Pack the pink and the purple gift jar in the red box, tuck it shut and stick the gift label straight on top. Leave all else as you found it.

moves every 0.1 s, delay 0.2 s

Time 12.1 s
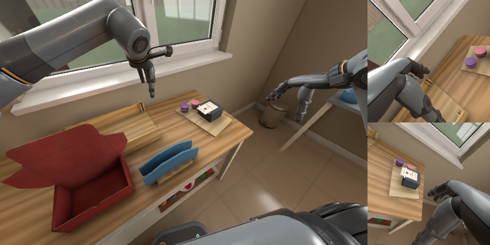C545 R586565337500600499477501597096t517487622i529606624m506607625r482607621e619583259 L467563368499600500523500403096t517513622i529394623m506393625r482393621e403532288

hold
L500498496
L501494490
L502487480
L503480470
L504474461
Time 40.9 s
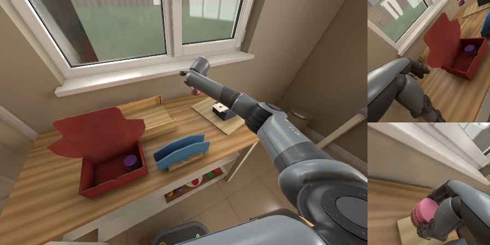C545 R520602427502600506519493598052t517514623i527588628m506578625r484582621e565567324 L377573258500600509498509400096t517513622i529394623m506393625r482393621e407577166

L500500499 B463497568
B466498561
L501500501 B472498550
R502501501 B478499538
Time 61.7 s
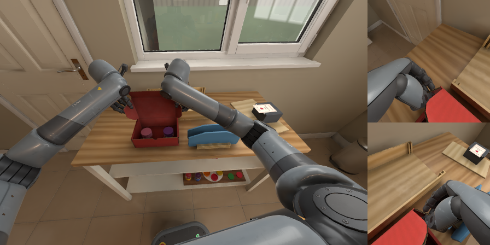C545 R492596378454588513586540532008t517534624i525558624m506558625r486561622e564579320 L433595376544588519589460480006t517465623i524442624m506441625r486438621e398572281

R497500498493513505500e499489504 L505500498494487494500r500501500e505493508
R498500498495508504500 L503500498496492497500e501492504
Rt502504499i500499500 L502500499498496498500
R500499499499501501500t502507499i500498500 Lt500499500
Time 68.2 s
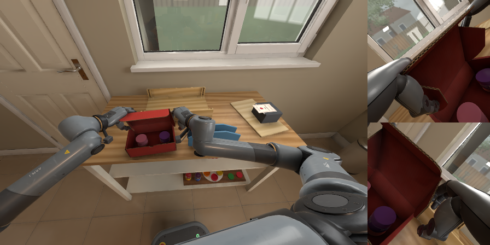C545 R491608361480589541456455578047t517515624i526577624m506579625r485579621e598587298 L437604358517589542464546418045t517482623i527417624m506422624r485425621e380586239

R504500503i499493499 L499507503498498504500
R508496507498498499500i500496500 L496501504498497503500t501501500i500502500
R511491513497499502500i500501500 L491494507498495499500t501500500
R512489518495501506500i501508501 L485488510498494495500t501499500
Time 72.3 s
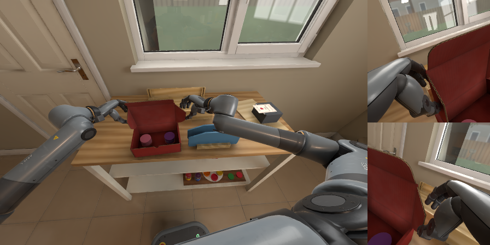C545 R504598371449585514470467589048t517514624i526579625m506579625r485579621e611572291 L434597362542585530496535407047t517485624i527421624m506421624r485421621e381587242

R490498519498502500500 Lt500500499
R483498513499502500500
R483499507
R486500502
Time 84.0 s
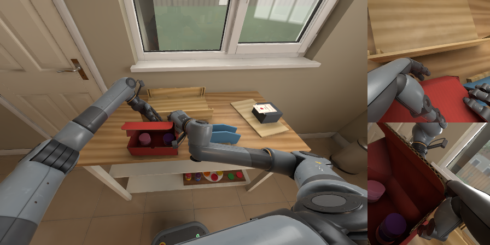C545 R488610356481590539454457577048t517515623i526579624m506579625r485579621e596592295 L465614370565550442497426433090t516507623i528400625m506400625r483400621e414574291

Lt500499500
hold
L501500500
R502499501i500497501
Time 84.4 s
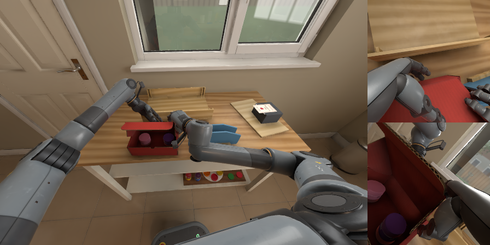C545 R488610356481590539454457577048t517515623i526579624m506579625r485579621e596592295 L465615370565549442497425433090t517507623i528400625m506400625r483400621e414573292

R505496501 Lt500498501
R509490501499500499500
R513484501
R515476499496503499500i500502499
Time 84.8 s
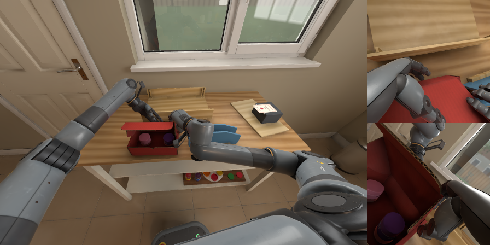C545 R491607356482591538453458578046t517515623i526576625m506579625r485579621e597591295 L465615370565549442497425433090t517507624i528400625m506400625r483400621e414573291

R513471493492505498500e505479511
R508465486488507496500
R505461480485510495500i500502500
R501462476483511495500
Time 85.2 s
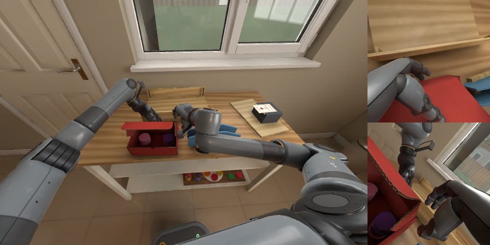C545 R496594352488596527459471586047t517515623i526578624m506579625r485579621e599583299 L465615370565549442497425433090t517507624i528400625m506400625r483400621e414573292

R497465475483510495500
R491470472486509495500
R483478470488508496500e460485530 Lt499498500
R475485468490508497500e463476528
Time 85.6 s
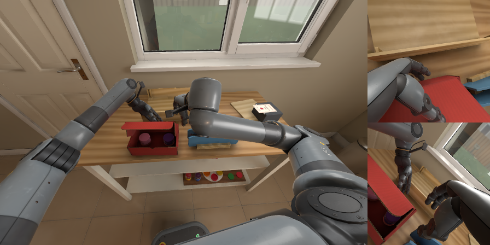C545 R496582342496600508470491595048t517515623i526579625m506579625r485579621e587577312 L465615370565549442497425434090t517507624i528400625m506400625r483400621e414573292

R470491467492507498500e466465526 Lt499498499
R467495466494506499500e467459522
R468496467494506499500e466459518
R468496467494507499500e463457514
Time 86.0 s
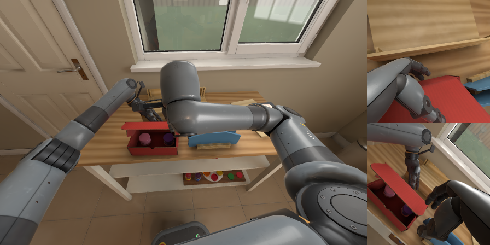C545 R484578327500600497480503598048t517515623i526579625m506579625r485579621e572564323 L465615370565549442497425434090t517507623i528400625m506400625r483400621e414573292

R468497469494506499500e464458510 Lt498498501
R470500475494506500500e468460504
R473506482495505500500e474467501 Lt498499501
R477512491496504500500e479476499
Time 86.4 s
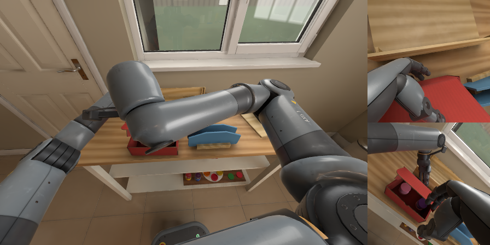C545 R469577313501599487491513599048t517515623i526579625m506579625r485579621e556545327 L465615370565549442497425434089t517506623i528400625m506400625r483400621e414573292

R479517499497504500500e484483499
R482520503498503501500e487487498
R484519504499503501500e489489498
R487514503499502500500e491493499
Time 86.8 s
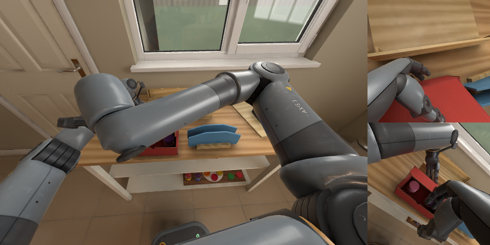C545 R461585313501599484496516599048t517515623i526579625m506579625r485579621e548537327 L465615370565549442497425434089t517506624i528400625m506400625r483400621e414573292

R491509502499501500500e492497499
R495505501e496501500
R499502500 Lt498500500
hold
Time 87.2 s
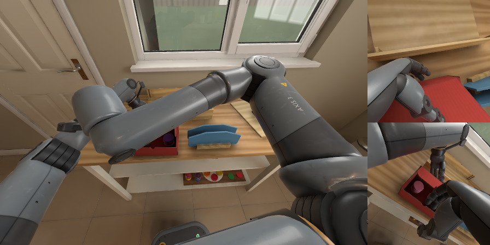C545 R457589313501598483498517598048t517515623i526579625m506579625r485579621e545535326 L465615370565549442497425434089t517506624i528400625m506400625r483400621e414573292

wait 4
Lt499500500
hold
hold
R499501502
R500503505 L500500499500500500500
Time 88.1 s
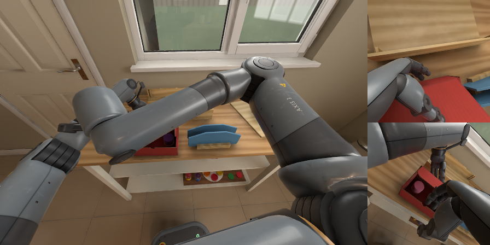C545 R457589313501598483498517598048t517515623i526579625m506579625r485579621e545536326 L465615370565549442497425433089t517506624i528400625m506400625r483400621e414574291

R500508507503500500500 L500500499499500500500
R500512507506500500500 L500500500498500500500
R500517504509500501500 Lt499501499
R500522502512500501500
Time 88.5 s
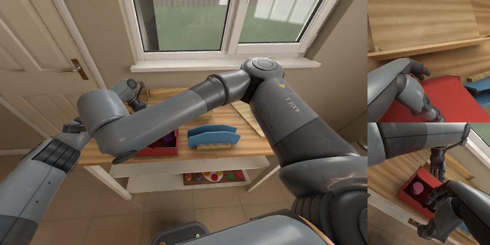C545 R457593316501599489498511599047t517515623i526579625m506578625r485579621e545537326 L465615370565548441497424435089t517506624i528400625m506400625r483400621e415573292

R500525501513500500500 L501501499
R500526501513501500500m500504500 L501502498501500500500
R500527502512500500500m500505500 L501502498503500500500
R500527503511500500500e487506499 L500502497504500500500
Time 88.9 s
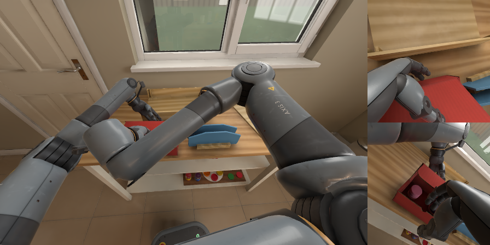C545 R457601317500600506498494600046t517515623i526579625m506576625r485579621e540539326 L465615370565548441497424435089t517506623i528400625m506400625r483400621e415573292

R500526505511500501500m500506500e488506499 L501502496505500500500t498501500
R500525508510500500500e487507498 L501502496505500500500
R500522512509500500500m500506500 L501502496505500501500
R500519515509500500500m500506500 L501503496505500501500t496501500
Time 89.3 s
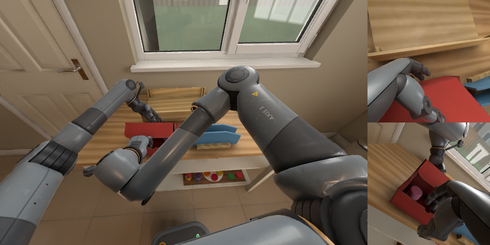C545 R457612319500597523498477597047t517515623i526579625m506577624r485579621e533542325 L465615370565551444497428431089t518506624i528400625m506400625r483400621e412575290

R500516517512501500500 L501504494508500501500
R500512516515501501500 L501505492512500501500
R500509512518500501500m500507500 L501506489516501501500t494499500
R500508507519500500500 L501507488518501502500
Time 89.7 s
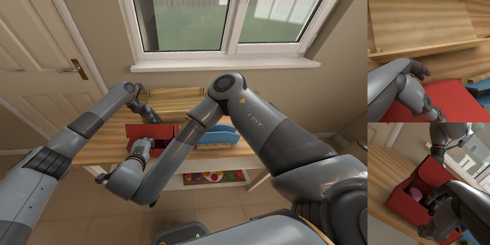C545 R457620325499590543498457590048t517515623i526579625m506578624r485579621e528546324 L465615368564559451497438422092t519509623i528400625m506400625r483400621e407578285

R500505499514500500500e481507493 L501508488518501503500t493497500
R500501493e488501495 L501508489517502503500
R501495487497500500500m500505501 L502508490516502503500
R501489483490500500500 L502508491514502503500
